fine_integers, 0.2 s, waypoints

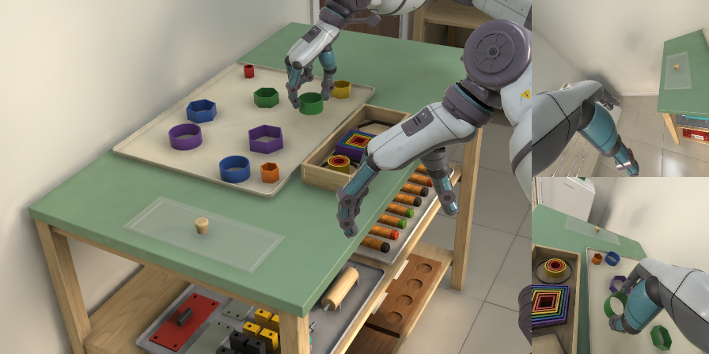R 706 -183 104, 1 -1 -100, 78 62 0, 32, tips 22 21 153, 22 92 155, 9 56 79. L 469 442 256, 0 0 -100, -94 -35 0, 119, tips 22 14 152, 30 -130 154, 6 -130 154. Base. Camera 435 1254 843, 22 -81 -54, -97 -22 -6
70602,-18299,10355,13640,28181,-14,3222,2167,2120,15336,2162,9210,15469,893,5554,7939,46851,44195,25611,25797,-17917,10,11900,2153,1370,15189,2991,-12967,15357,582,-13017,15447,0,0,0

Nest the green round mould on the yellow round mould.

67747,-13028,10353,14403,27860,103,1715,2240,3111,15227,2259,8268,15351,895,5564,7942,46847,44231,25652,25795,-17918,31,11900,2153,1370,15189,2991,-12967,15357,582,-13017,15447,-3,-3,-4
